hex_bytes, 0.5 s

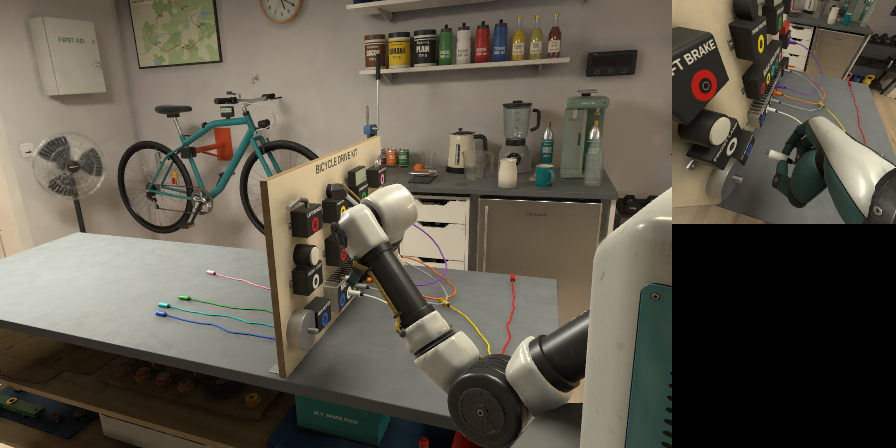R 18 380 849, -48 87 10, 46 15 88, 1, tips 19 34 106, 19 56 108, 7 45 63, -10 43 56, -22 42 51. Base. Camera 560, -2 29 96, 100 5 0

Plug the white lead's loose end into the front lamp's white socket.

8F07F9937800800800FFB800800800800800800800800800800800800800800800800800800
